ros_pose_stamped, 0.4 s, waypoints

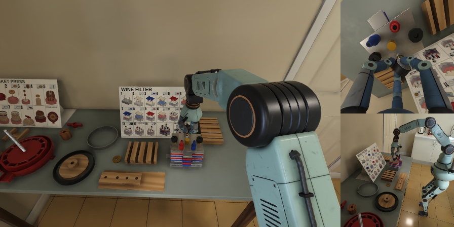R 588 137 1028, 3 3 -100, 87 49 4, 14, tips 0 -13 146, 14 8 146, -14 9 145. Base. Head 1 40. Camera 55 212 1567, 77 2 -64, 3 -100 0
pose: {position: {x: 0.5880, y: 0.1373, z: 1.0275}, orientation: {x: 0.504, y: 0.864, z: 0.021, w: 0.008}}
gripper: {position: 0.0143}
thumb: {thumb_x: 0.0000, thumb_y: -0.0130, thumb_z: 0.1457}
index: {index_x: 0.0141, index_y: 0.0078, index_z: 0.1458}
middle: {middle_x: -0.0140, middle_y: 0.0086, middle_z: 0.1453}
base: {forward: 0.0000, left: 0.0000, turn_left: 0.000}
head: {pan: 0.025, tilt: 0.691}

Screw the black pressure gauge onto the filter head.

pose: {position: {x: 0.5882, y: 0.1497, z: 1.0274}, orientation: {x: 0.831, y: 0.556, z: 0.012, w: 0.019}}
gripper: {position: 0.0005}
thumb: {thumb_x: 0.0000, thumb_y: 0.0003, thumb_z: 0.1386}
index: {index_x: -0.0084, index_y: -0.0025, index_z: 0.1319}
middle: {middle_x: 0.0063, middle_y: -0.0010, middle_z: 0.1334}
base: {forward: 0.0001, left: 0.0001, turn_left: 0.000}
head: {pan: 0.024, tilt: 0.691}
